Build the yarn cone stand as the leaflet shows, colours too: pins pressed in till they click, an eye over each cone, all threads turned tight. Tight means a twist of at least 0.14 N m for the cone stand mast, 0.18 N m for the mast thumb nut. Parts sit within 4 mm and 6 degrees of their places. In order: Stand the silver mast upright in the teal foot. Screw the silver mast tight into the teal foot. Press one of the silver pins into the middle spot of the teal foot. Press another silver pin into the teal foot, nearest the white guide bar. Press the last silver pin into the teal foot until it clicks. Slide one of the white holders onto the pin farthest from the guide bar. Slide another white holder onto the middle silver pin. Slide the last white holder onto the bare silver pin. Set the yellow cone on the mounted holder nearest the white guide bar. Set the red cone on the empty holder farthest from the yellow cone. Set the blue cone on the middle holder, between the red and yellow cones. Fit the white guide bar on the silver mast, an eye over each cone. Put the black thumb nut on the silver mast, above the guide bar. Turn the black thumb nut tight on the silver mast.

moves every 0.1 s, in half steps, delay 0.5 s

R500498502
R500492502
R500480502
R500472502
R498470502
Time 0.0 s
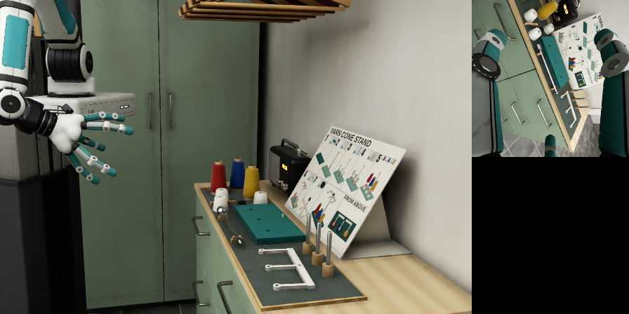C511 R419556534578545544553490416158t500410647i585472647m553573647r447573647l415472647e369438553

R498478502
R500490502
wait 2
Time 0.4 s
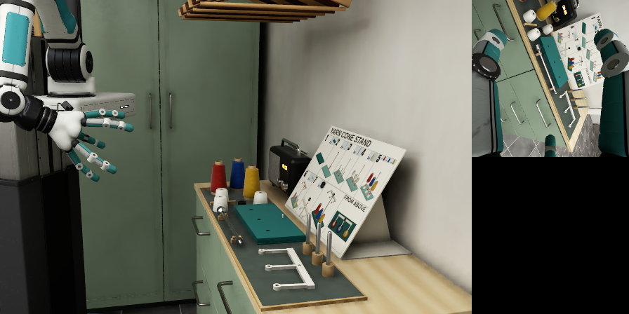C511 R419554534578545544553490416158t500410647i585472647m553573647r447573647l415472647e369437555

hold
B501498500
B504494500
B509488500
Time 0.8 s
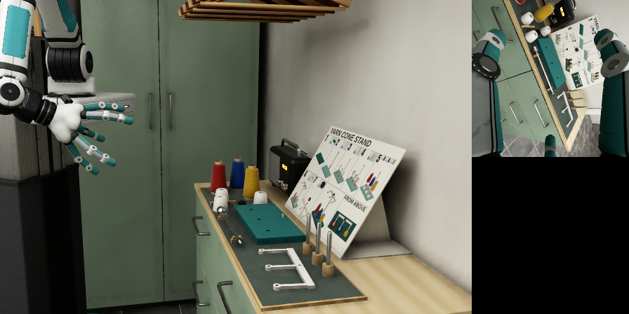C511 R419550534578545544553490416158t500410647i585472647m553573647r447573647l415472647e369434558

B513481500
B517474500
B521469500
B524464500
B527459501
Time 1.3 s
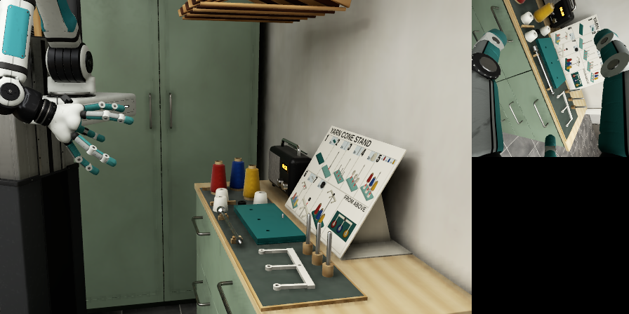C511 R419550533578545544553490416158t500410647i585472647m553573647r447573647l415472647e369434556

B531455501
B533451500
B535448500
B537445501
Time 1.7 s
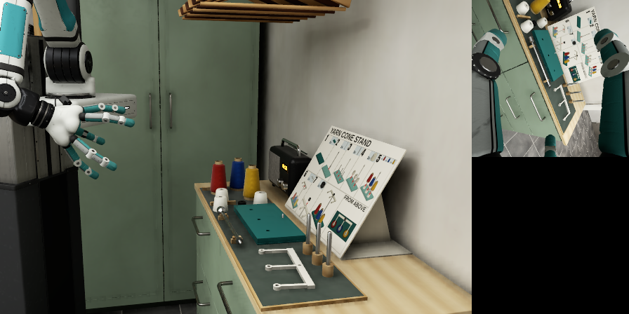C511 R422550521578545544553490416158t500410647i585472647m553573647r447573647l415472647e373434544

B539443501
B539442500
B539441500
B539441500
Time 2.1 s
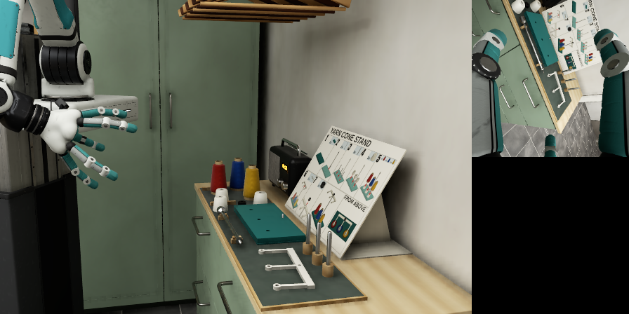C511 R429550498578545544553490416158t500410647i585472647m553573647r447573647l415472647e379434521

B539442500
B538444501
B537446501
B535449500
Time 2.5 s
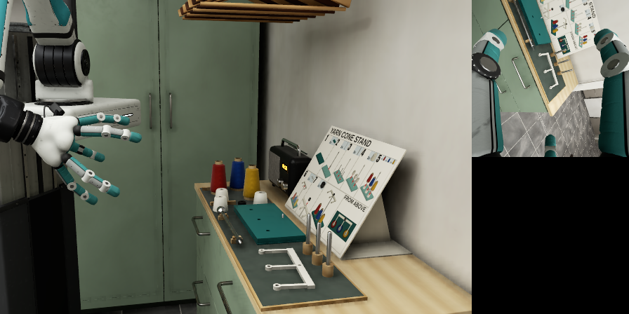C511 R437550469578545544553490416158t500410647i585472647m553573647r447573647l415472647e387434493

B532452500
B529456500
B527461500
B523466501
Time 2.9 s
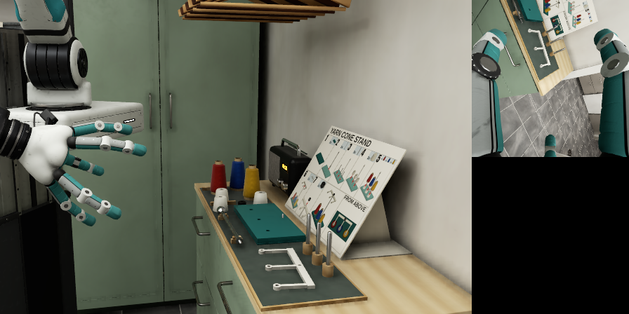C511 R445550439578545544553490416158t500410647i585472647m553573647r447573647l415472647e395434463

B519471501
B516477500
B512483500
B507489500
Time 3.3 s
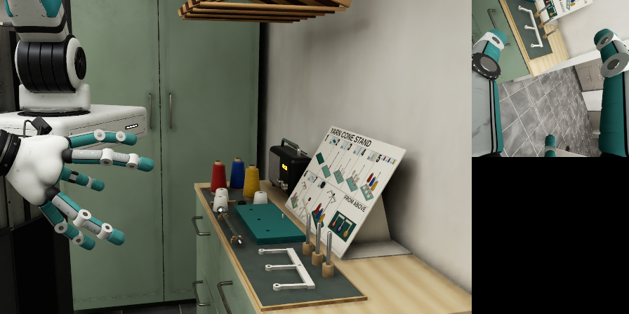C511 R452550414578545544554490416158t500410647i585472647m553573647r447573647l415472647e402434438

hold
hold
hold
hold
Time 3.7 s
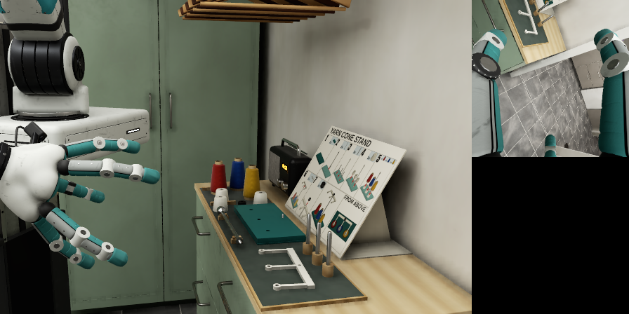C511 R457550399578545544554490416158t500410647i585472647m553573647r447573647l415472647e407434423

hold
hold
hold
hold
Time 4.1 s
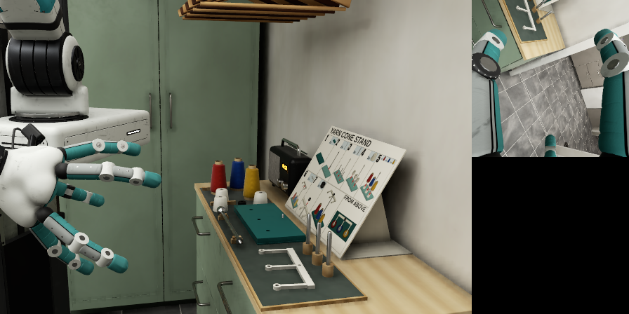C511 R457550396578545544554490416158t500410647i585472647m553573647r447573647l415472647e407434420

R500502502
R500510502e500512500
R500522502e500524502
R500534502e500536502
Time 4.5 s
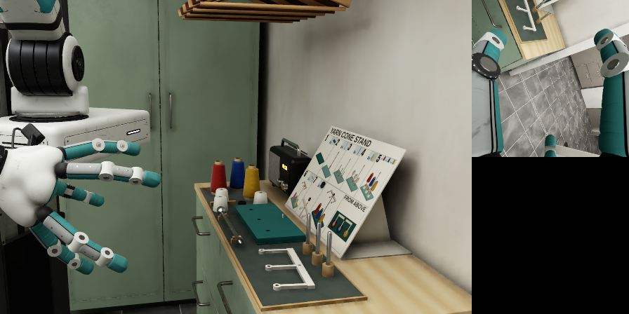C511 R457550396578545544554490416158t500410647i585472647m553573647r447573647l415472647e407434420

R500544502e500544498
R498554502e501550492
R498548500e499546494
R500540500e500542500
R500540502e500542500
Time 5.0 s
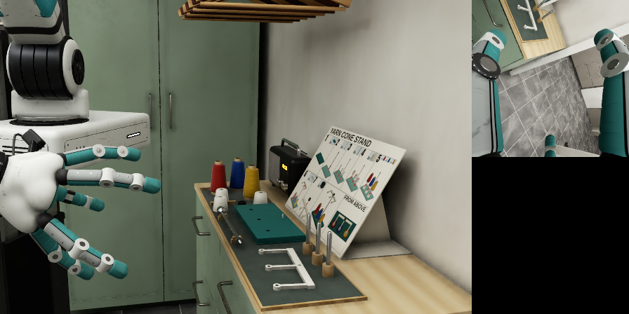C511 R457553396578545544554490416158t500410647i585472647m553573647r447573647l415472647e407437419

R501542504e500542500
R500540502e500540500
R500538502e500538502
R498538502e500540500
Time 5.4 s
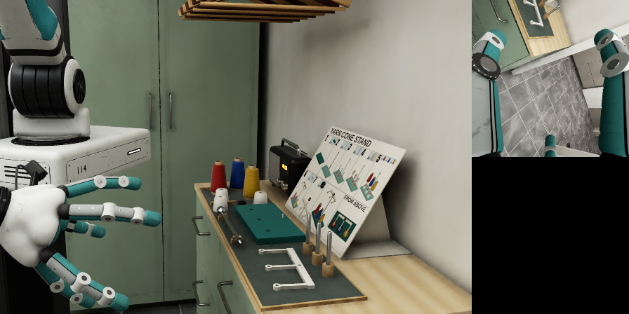C511 R457564396578545544554490416158t500410647i585472647m553573647r447573647l415472647e407447418

R498536502e500538502
R500536500e500538502
R500538502e500540502
R500534502e501538506
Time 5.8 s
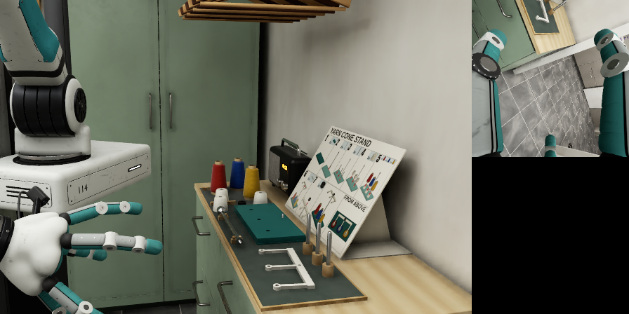C511 R457573396578545544554490416158t500410647i585472647m553573647r447573647l415472647e407456418

R500522502e499528508
Re499512506
hold
hold
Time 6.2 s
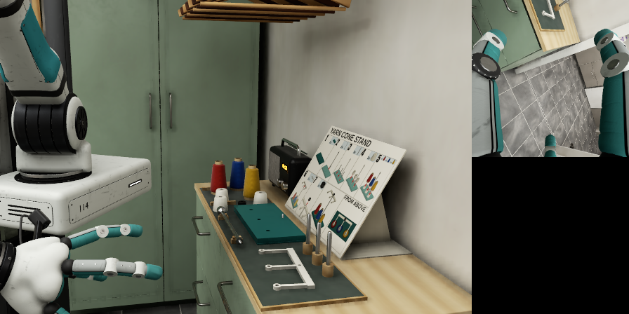C511 R457582396578545544554490416158t500410647i585472647m553573647r447573647l415472647e407465418

hold
hold
R516498511503498504500t500501500i499501500m499499500r501499500l501501500
R537494522508496509500t500505500i495502500m497496500r503496500l505502500
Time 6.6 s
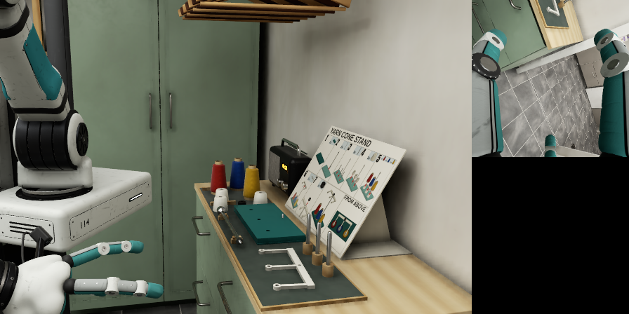C511 R457587396578545544554490416158t500410647i585472647m553573647r447573647l415472647e407471420

R550492529510494512500t500508500i492502500m495494500r505494500l508502500
R557492534513494514500t500510500i491503500m494492500r506492500l509503500
R560492540513494516500t500510500i490503500m494492500r506492500l510503500
R558492540513494516500t500508500i490503500m494491500r506491500l510503500
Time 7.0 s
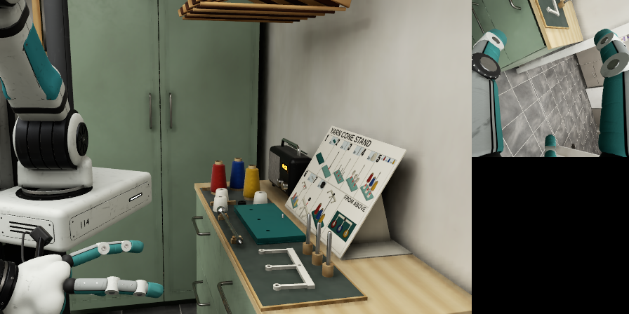C511 R457587396578545544554490416158t500410647i585472647m553573647r447573647l415472647e407471420

R557492542511494514500t500506500i490503500m494491500r506491500l510503500
R555492543510494512500t500505500i490503500m494491500r506491500l510503500
R553492547508494513500t500506500i490504500m494491500r506491500l510504500
R551494547509496515500t500507500i490504500m494491500r506491500l510504500
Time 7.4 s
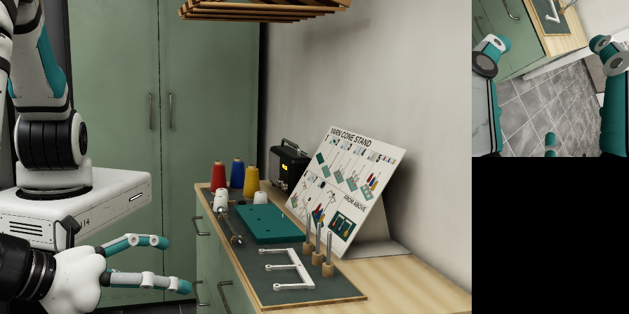C511 R467585402572548551557501418148t500418647i577475647m548566647r452566647l422475647e414469423

R548494550509496515500t500508500i489504500m493491500r507491500l511504500
R546494552509496515500t500508500i489503500m493491500r507491500l511503500
R545496555507496515500t500508500i489503500m493491500r507491500l511503500
R541498557507496515500t500508500i489503500m493491500r507491500l511503500
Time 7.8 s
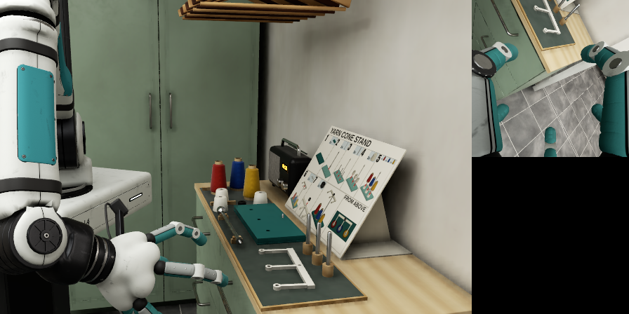C511 R480584412563551558560515422124t500428647i566478647m540556647r460556647l434478647e422467428

R539496558507496515500t500508500i489504500m493490500r507490500l511504500
R537496558507496515500t500509500i488504500m493490500r507490500l512504500
R536498561505496513500t500510500i488504500m493490500r507490500l512504500
R534498561505496513500t500511500i488504500m493490500r507490500l512504500
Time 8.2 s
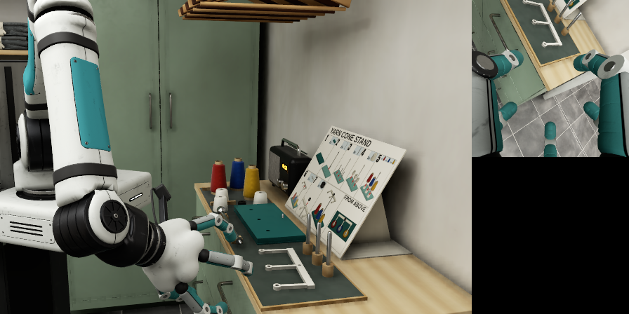C511 R491583423555554564560527425101t500437647i553483647m533545647r467545647l447483647e429465433

R530498562505496515500t500511499i489504499m493490499r507490499l511504499
R526500564505496515500t500512499i494502499m496495499r504495499l506502499
R525500567505498515500t500512500i494502500m496495500r504495500l506502500
R522502565503498516500t500512500i496501500l504501500
